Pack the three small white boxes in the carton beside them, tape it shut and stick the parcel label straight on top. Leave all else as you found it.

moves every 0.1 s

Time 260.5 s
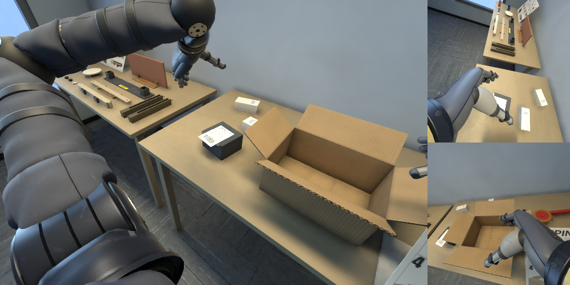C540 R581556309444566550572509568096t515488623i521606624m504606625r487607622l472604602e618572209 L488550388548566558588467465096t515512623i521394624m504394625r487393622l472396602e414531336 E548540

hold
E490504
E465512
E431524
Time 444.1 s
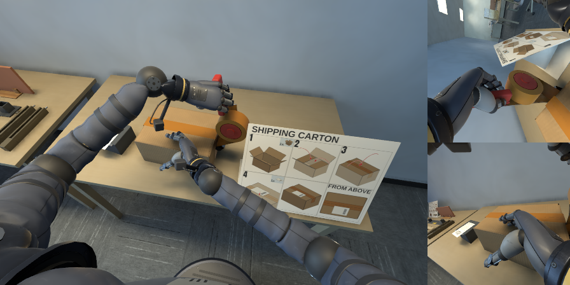C553 R456639345418553523510475596096t515488623i521605625m504607625r487606622l473604602e558627265 L502606364543572554412521542016t514472625i523441626m503441626r487442622l471442609e404602304 E512553

Rl492490504
Rl492490504 Lm501505498l501505499
Rr497498500l492490504 L499500501501500503500
Rl492491504 L499500500502500509500
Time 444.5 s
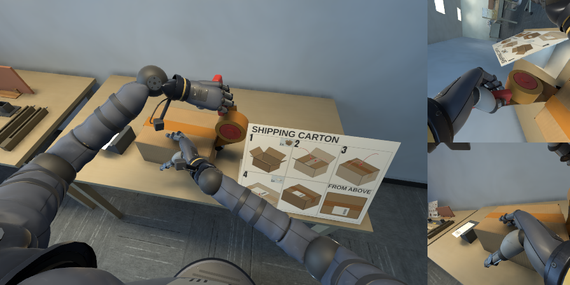C553 R456639345418553523510475596096t515488623i521605625m504607625r487605622l473603602e558627265 L502607364541573555411518542016t515472625i523440626m504441626r487442621l472443609e404601304 E512553

L499499501503500513500
Rr497499501l493488505 L499500501504500515500
Rr498499501l493490504 L499500501504500516500i497520491l501502499
L498500501504500516500i497522491m500506498r501505498l500499501
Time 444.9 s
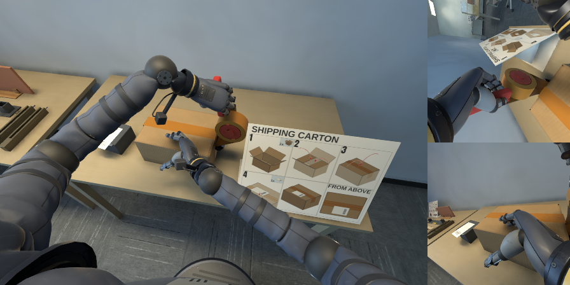C553 R456639345418553523510475596096t515488623i521605625m504607625r487605622l474602602e558626265 L502607364524577559410496543016t517471625i522438626m504441625r488446620l473447608e406596310 E512553

Rr498500500l494489505 L497500502504500516500
Rl494492504 L497501502504499516500t495462482i498524490
Rr497501500l494489505 L497501502503499513500i498525489r500501500
Rl494490504 L497500501502500507500t493462481i500527488
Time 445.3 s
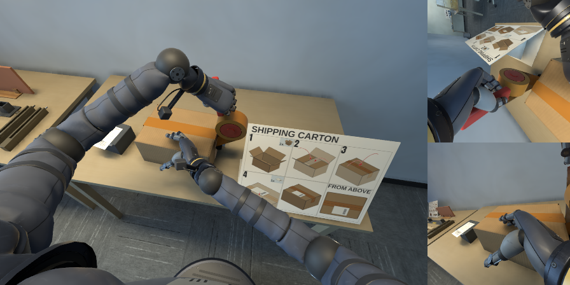C553 R456639345418553523510475596096t515488623i521605625m504607625r488606622l474603602e558626265 L501607364511578562412479542016t519470625i520436626m503442625r488448619l472445609e410592314 E512553

Rr497501500l495490505
L496501502t491462482i498525490
Rr497501499
Rl495489505 Li500528488
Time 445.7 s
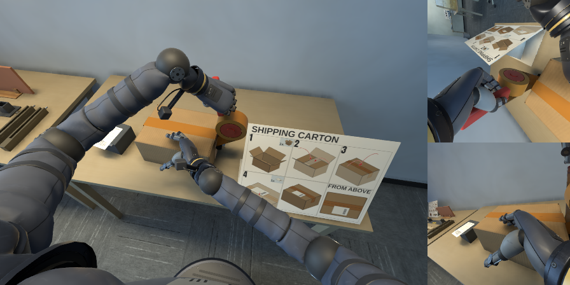C553 R456639345418553523510475596096t515488623i521605625m504607625r488606622l475603603e558626265 L501607364511578562412479542016t518469625i516436626m503441626r488448620l472445609e410591315 E512553

Rl495488505 Lt492463482i503530487m501506497
Rr496501500
Lt491463481i502528488r500500501
Li500527489
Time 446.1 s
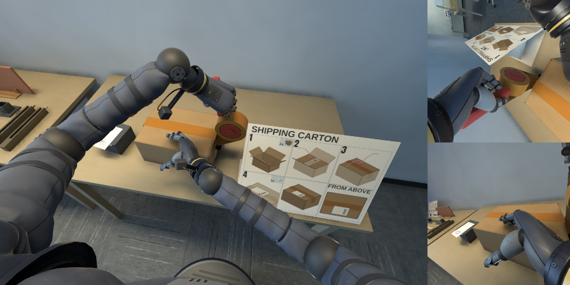C553 R456639345418553522510475596096t515488623i521605625m504607625r488607621l476602603e558626265 L501607364511578562412479542016t518470625i519436626m504441625r488447620l472445609e410591315 E512553

hold
Li499526490r500502499
Li496524491r500503499
hold
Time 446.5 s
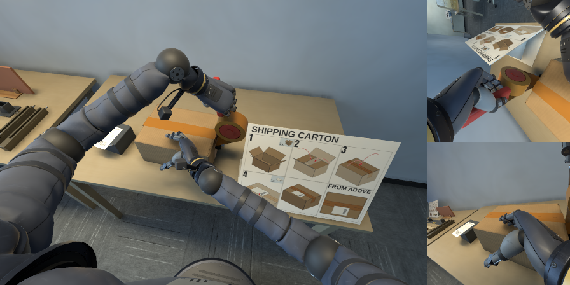C553 R456639345418553522510475596096t515488623i521605625m504607625r488607621l476601603e558626265 L501607364512578562411480542017t518470625i523435626m504441625r488447621l472445609e410592314 E512553

Lt491463482i498527489
Rl495489505 Li497525490
L495500501502500506500
L493500498503499510500i494523491
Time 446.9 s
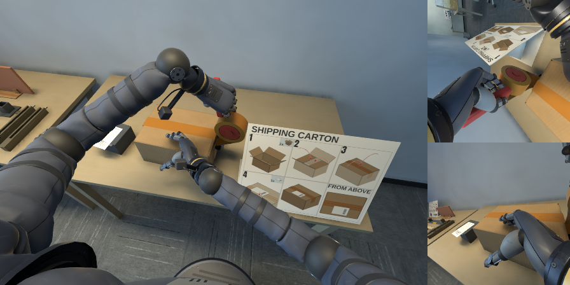C553 R456639345418553522510475596096t515488623i521605625m504607625r488607621l476601603e558626265 L501607364510577562412478542017t519470625i525435626m504441625r488447621l472445609e410591315 E512553

Rr496500500 L492496497503499510500
L491491499501500506500i496526491m501507498
L490486503500500503500i497527490
Rr495500501 L489485504500500502500
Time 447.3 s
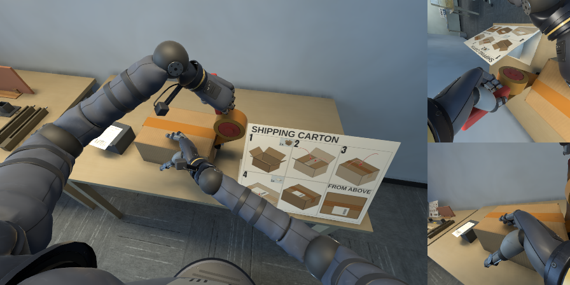C553 R456639345418553522510475596096t515488623i521605625m504607625r488607621l476601603e558626265 L499603363508577563412476542017t518468624i520433626m504439626r488448621l472445609e410589316 E512553

L489485504500500501500i499532487m501508497
L490485504500500500500
L491488503
Rr495499500 L493494503501499502500i500529489
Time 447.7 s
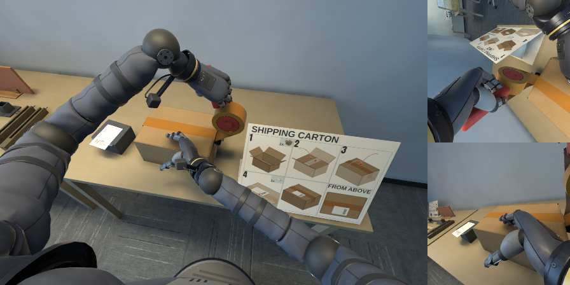C553 R456639345418553522510475596096t515488623i521605625m504607625r488607622l476601604e558626265 L497597364511578562412479542017t518469624i520433626m504439626r488448621l472445609e408587316 E512553

hold
L496500502i500531488r500501500
Rr495499500 Li501533486m501509496
Li501531487
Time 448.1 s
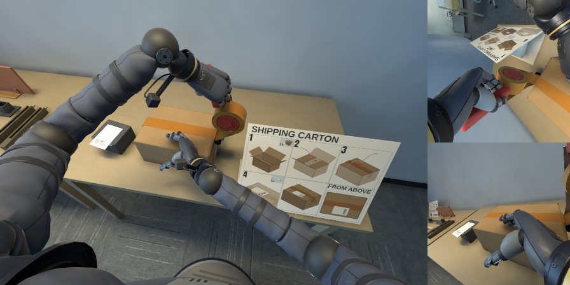C553 R456639345418553522510475596096t515488623i521605625m504607625r488607621l476601604e558626265 L497597364512578562412479542017t518469624i520433626m504439626r488448621l472445609e408587316 E512553

Li500529489r501500500
hold
Li501532487
Rr495498500 Li503533486r500502499
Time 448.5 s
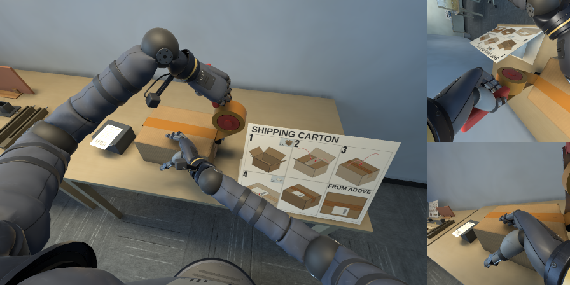C553 R456639345418553522510475596096t515488623i521605625m504607625r488607621l476601604e558626265 L497597364511578562412479542018t517469624i519434626m504439626r488447621l472445609e408587316 E512553

Li502531488
Li500529489
hold
Rr496498501 Li497528490
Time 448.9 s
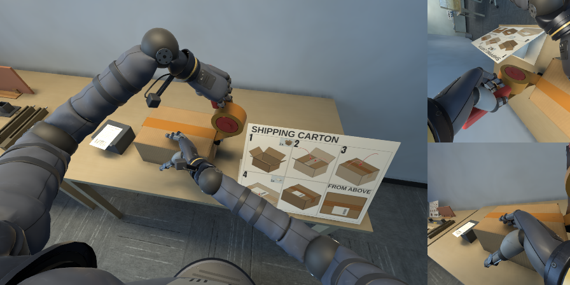C553 R455639345418552522510475596096t515488623i521605625m504607625r487607621l477599604e558626265 L497597364513577562411481542018t520470625i528434626m504440626r488447621l472445609e408587316 E512553

Lt488463481i493525491m500508497
hold
Rr496498501 Lt490464482i497531488
Li499532487
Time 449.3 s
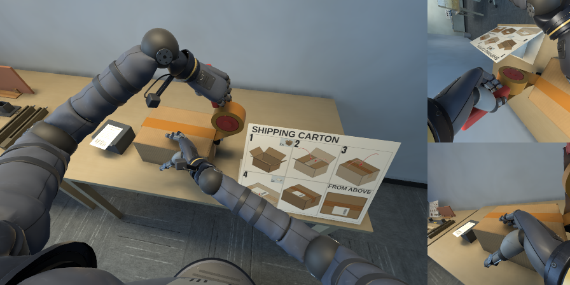C553 R456639345418552522510475596096t515488623i521605625m504607625r487607621l477599604e558626265 L497597364511577562411479542017t518469624i521433627m504439626r488447621l472445609e408587315 E512553

hold
Li498529489
Rr496497501
Li495527490
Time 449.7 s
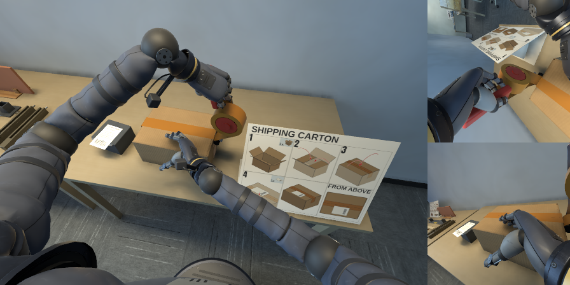C553 R455639345418552522510475596096t515488623i521605625m504607625r487607621l477599604e558626266 L497597364513577562411481542018t520470624i529434626m504439626r488447621l472445609e408587316 E512553

Li492525491
Rr496497502 Li492526491
Li495531488
hold
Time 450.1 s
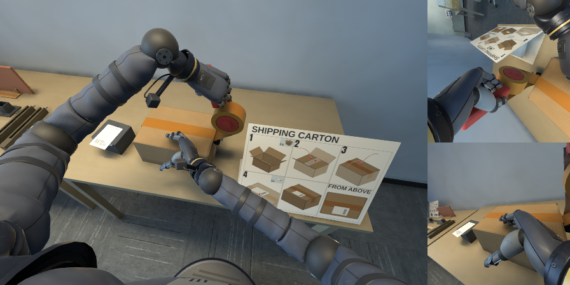C553 R456639345418552522510475596096t515488623i521605625m504607625r487607622l477598605e558626265 L497597364511577562411479541018t518469624i522433627m503439626r488447621l472445609e408587315 E512553

Rl493492503 Li498533486m501509496
Rr497497501 Li497530489
hold
Rr497497500
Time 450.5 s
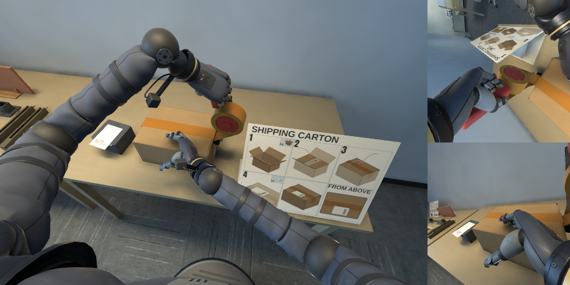C553 R456639345418552522510475596096t515488623i521605625m504607625r487607622l477598604e558626265 L497597364511578562411480542018t518469624i525433627m504439626r488446621l472445609e408587316 E512553

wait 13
Rr497496501
hold
hold
Li494531487r501503499
hold
hold
hold
hold
hold
hold
L489497504500499500500
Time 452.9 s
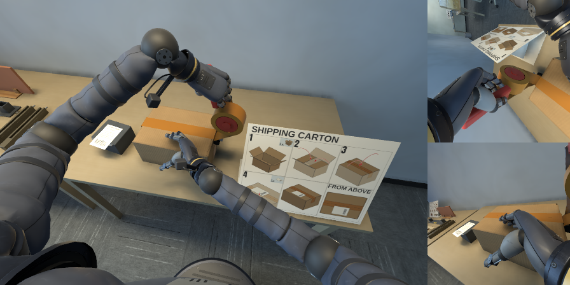C553 R456639345418552522510475596096t515488623i521605625m504607625r487607621l477598604e558626265 L497597364512578562411480542018t518469624i525433627m504439626r489446621l472445609e408587315 E512553

Rr497496502 L482494506499499495500
L479492507498499493500
L480493506498500493500
L482495506498500493500
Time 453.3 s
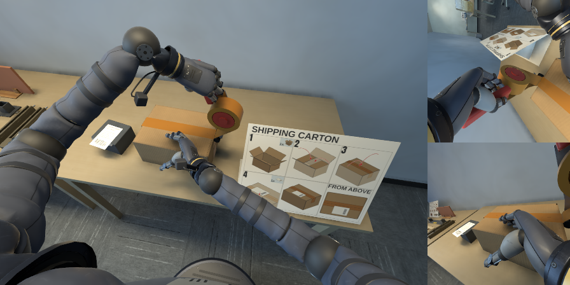C553 R456639345418553522510475596096t515488623i521605625m504607625r488607622l477598604e558626265 L491594366522577559409494541018t518469624i525433626m504439626r489446622l472445609e401589311 E512553

L483498506498500494500
L482501506499500495500
L482502507499500495500i494531486m501509496
Rr497496501 L481503507499500495500
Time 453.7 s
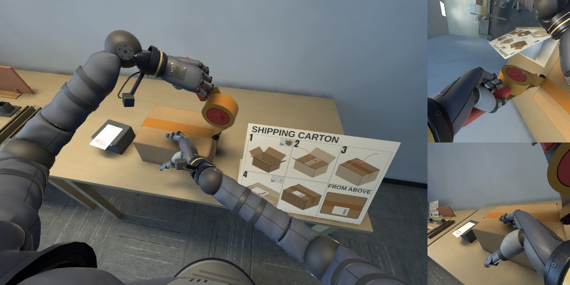C553 R456639345418552522510475596096t515488623i521605625m504607625r487607622l477598604e558626266 L485593368532576557409507541018t517470624i525435626m504440626r489445622l472445609e396591306 E512553

L482501506498500495500i495532486
L483492505498500494500
L484481506499500493500
Rr497497500 L484476505498500493500t495464483i498529487r501507497
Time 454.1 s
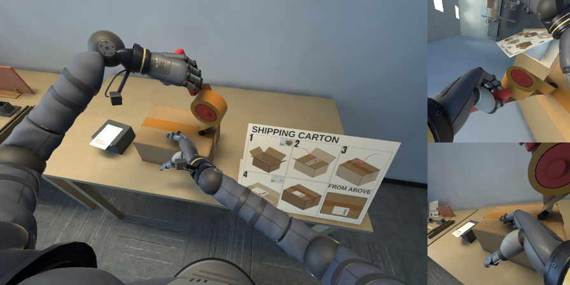C553 R456639345418553522510475596096t515488623i521605625m504607625r488607622l477598604e559626265 L479590369540574555411518541016t508472624i521441625m505440626r488440624l471442610e393591303 E512553

L486473504498500493500i499522490m500508497r501513494l500504499
L492483502t504461484m500507497
L497493501500500498500
Lt507460484i504519492l502502499
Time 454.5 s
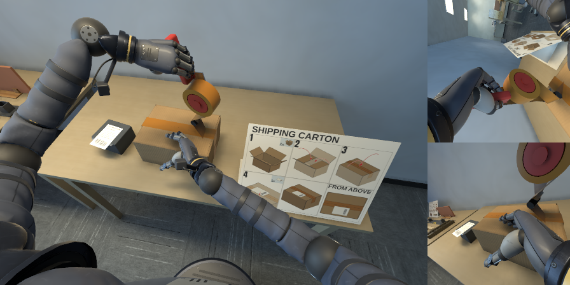C553 R456639345418553522510475596096t515488623i521605625m504607625r487607621l478598604e559626265 L475583370544572554412524541016t505473624i516443624m504441626r488441623l469443610e392589303 E512553

Rr497496501l491492504
Rl492492504 L500500501t508460483i502519491
Rr497496502 Lt508459483i496519491r501512495l502503499
L500500501
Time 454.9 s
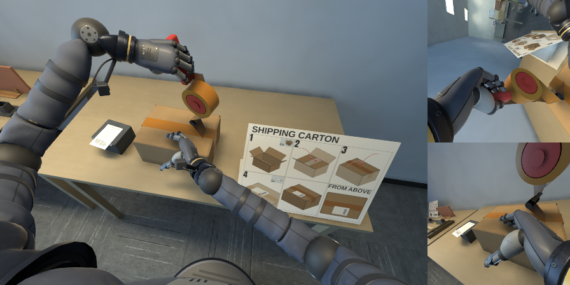C553 R456639345418553522510475596096t515488623i521605625m504607625r487607621l478598605e559626265 L475583370544572554412524541015t506474624i528447624m505442625r488441623l470443610e392589303 E512553

L501500500t510458483i492517491m500505498l502504499
Rr497497501 Lt511458482i491517490l503504499
L500500501
L499500501t512458482i499519491l504502499
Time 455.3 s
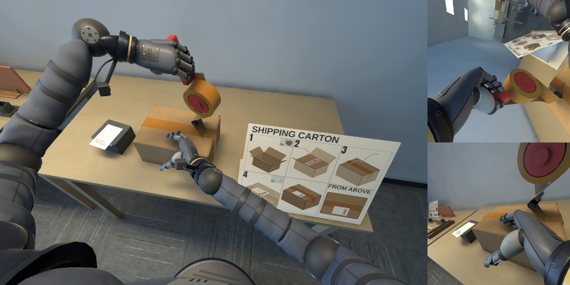C553 R456639345418553522510475596096t515488623i521605625m504607625r487607622l477598605e558626265 L476583370544572554412524541016t508474624i523444624m505442625r488441623l470444609e392590303 E512553

hold
Lt512459482r501512494
Li502519492r501511495l503503499
hold
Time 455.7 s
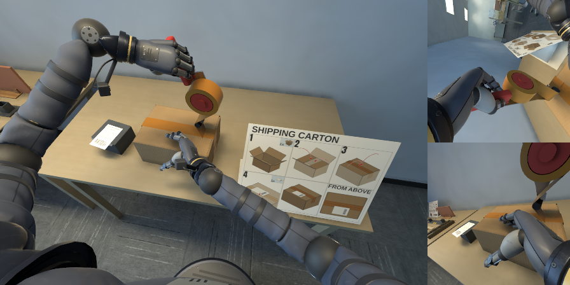C553 R456639345418553522510475596096t515488623i521605625m504607625r487607622l477598605e559626265 L476583370544572554412524541016t512472624i517441625m505441626r488444622l472445609e392590303 E512553

hold
Lt507461483i501523489m500506497r501508496l500499500
hold
Li500525488
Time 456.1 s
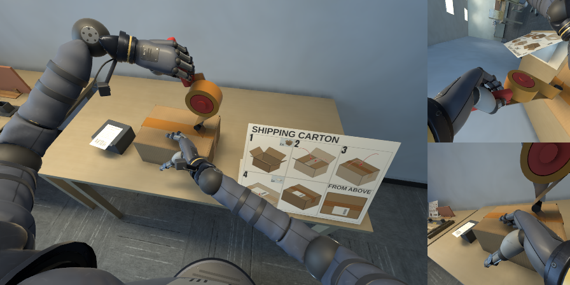C553 R456639345418553522510475596096t515488623i521605625m504607625r487607622l477598605e559626265 L476583370544572554412524541016t515472624i522440626m505441626r488444622l472445609e392590303 E512553

hold
hold
Li502524489r501507497
hold
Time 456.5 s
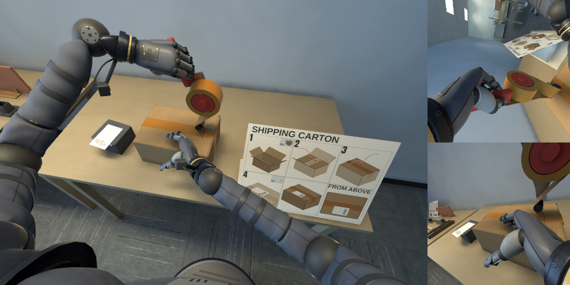C553 R456639345418553522510475596096t515488623i521605625m504607625r487607622l477598605e559626265 L476583370544572554412524541016t516471624i517440625m504441625r488445621l472445609e392590303 E512553

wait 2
Rl493492503 Lt503462483r500506497
hold
Rr497498500
hold
Lt502462483r501507497
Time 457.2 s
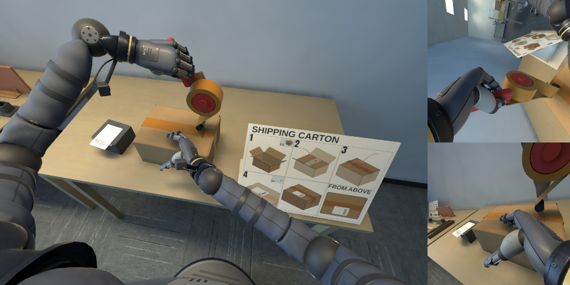C553 R456639345418553522510475596096t515488623i521605625m504607625r488607621l478598604e559626265 L476583370544572554412524541015t516471624i516440625m504441626r488445621l472445609e392590303 E512553

Rl491492504
Rl493492504
hold
Rr497497501
hold
Lt501462484
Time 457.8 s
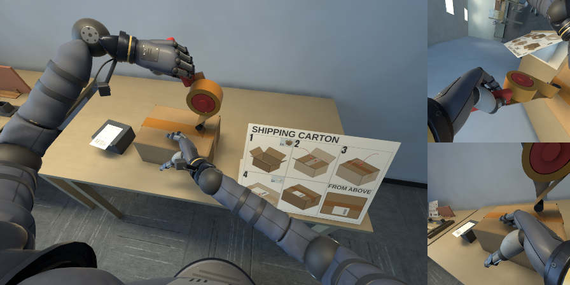C553 R456639345418553522510475596096t515488623i521605625m504607625r487607621l478598605e559626265 L476583370544572554412524541016t515471624i516440625m504441626r488445621l472445609e392590303 E512553

hold
Rr497497502
hold
Rl492492503
